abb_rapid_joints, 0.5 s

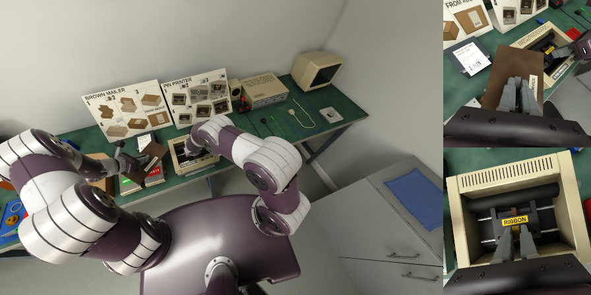R joints -34 30 63 59 115 -11 87, 476 44 961, 41 6 -91, 17 -99 1, 17. L joints 36 14 59 89 84 43 27, 433 275 1056, 52 -45 -72, -65 -76 1, 13. Torso joints 874. Base. Camera 6 -14 1735, 51 -11 -85, -21 -98 0
T_ROB_R: MoveAbsJ [-33.9,30.5,63.1,59.1,115.1,-11.2,86.7], vmax, fine, tool0;
T_ROB_R: g_MoveTo 16.7;
T_ROB_L: MoveAbsJ [36.0,14.0,59.1,88.7,83.5,42.6,27.5], vmax, fine, tool0;
T_ROB_L: g_MoveTo 12.8;
Set_torso [873.7];
Set_base [0.0,0.0,0.0];

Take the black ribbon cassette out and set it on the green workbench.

T_ROB_R: MoveAbsJ [-33.9,30.8,64.2,58.0,114.6,-11.2,87.2], vmax, fine, tool0;
T_ROB_R: g_MoveTo 0.0;
T_ROB_L: MoveAbsJ [35.9,14.0,58.9,88.8,83.3,42.6,27.8], vmax, fine, tool0;
T_ROB_L: g_MoveTo 0.0;
Set_torso [872.8];
Set_base [0.1,0.1,0.0];
